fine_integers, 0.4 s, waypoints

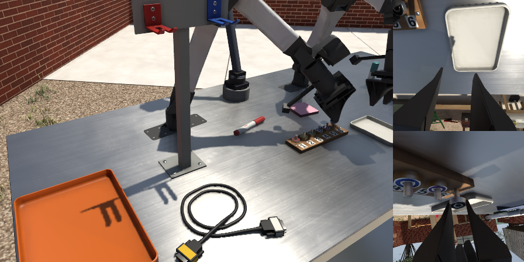R 351 79 842, 43 56 -71, -79 61 -1, 21. L 426 160 905, 24 -10 -96, 35 94 -1, 42. Camera 765 -709 1276, -70 49 -52, 57 82 0
35133,7927,84205,-10646,21532,4307,2097,42640,15979,90541,5146,28341,-805,4181

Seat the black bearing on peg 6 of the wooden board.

35204,8033,84122,-11014,22260,3924,1100,42607,15983,90526,5229,28291,-807,4161
